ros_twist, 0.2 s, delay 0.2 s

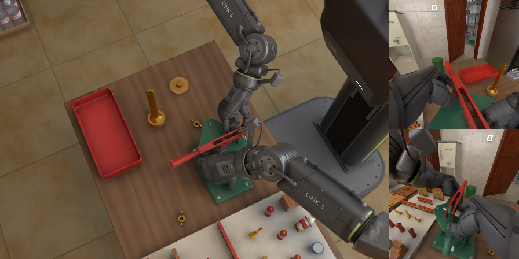R 425 31 200, 0 61 -79, 100 0 0, 2, tips 13 32 103, 13 55 104, 6 37 54, -8 33 49, -18 33 44. L 515 39 197, 0 -61 -79, -100 0 0, 0, tips 12 -34 103, 13 -54 104, 6 -37 54, -8 -34 49, -18 -34 44. Base. Camera 664 347 1148, -14 -36 -92, -90 43 -3

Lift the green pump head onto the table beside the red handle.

right_twist: {linear: {x: -0.002, y: 0.001, z: 0.022}, angular: {x: 0.00, y: 0.00, z: 0.00}}
right_gripper: {position: 0.000}
right_thumb: {thumb_x: 0.000, thumb_y: 0.000, thumb_z: 0.000}
right_index: {index_x: 0.000, index_y: 0.000, index_z: 0.000}
right_middle: {middle_x: 0.000, middle_y: 0.000, middle_z: 0.000}
right_ring: {ring_x: 0.000, ring_y: 0.000, ring_z: 0.000}
right_little: {little_x: 0.000, little_y: 0.000, little_z: 0.000}
left_twist: {linear: {x: 0.001, y: 0.001, z: 0.024}, angular: {x: 0.00, y: 0.00, z: 0.00}}
left_gripper: {position: 0.000}
left_thumb: {thumb_x: 0.000, thumb_y: 0.000, thumb_z: 0.000}
left_index: {index_x: 0.000, index_y: 0.000, index_z: 0.000}
left_middle: {middle_x: 0.000, middle_y: 0.000, middle_z: 0.000}
left_ring: {ring_x: 0.000, ring_y: 0.000, ring_z: 0.000}
left_little: {little_x: 0.000, little_y: 0.000, little_z: 0.000}
cmd_vel: {linear: {x: 0.000, y: 0.000}, angular: {z: 0.00}}
